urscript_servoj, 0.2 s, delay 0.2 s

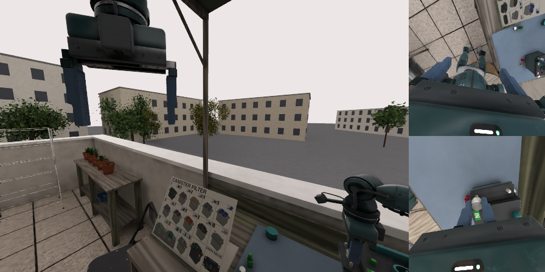R joints 45 101 -48 101 -83 86 -33, 326 -545 210, 0 0 -100, 57 -82 0, 21. L joints 165 -3 -134 56 -10 111 -138, 352 21 607, 0 0 -100, 0 -100 0, 110. Torso joints 478. Base. Camera 118 -27 607, 95 -29 -14, -29 -96 0
servoj([0.7833, 1.7682, -0.8371, 1.7558, -1.4440, 1.5073, -0.5751]) # right
rq_move(205) # right
servoj([2.8733, -0.0514, -2.3446, 0.9691, -0.1675, 1.9404, -2.4166]) # left
rq_move(0) # left
set_torso([0.478])
set_base([0.000, 0.000, 0.0000])

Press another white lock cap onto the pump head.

servoj([0.7655, 1.7654, -0.8710, 1.7579, -1.4482, 1.4555, -0.5770]) # right
rq_move(255) # right
set_base([0.000, 0.000, -0.0004])
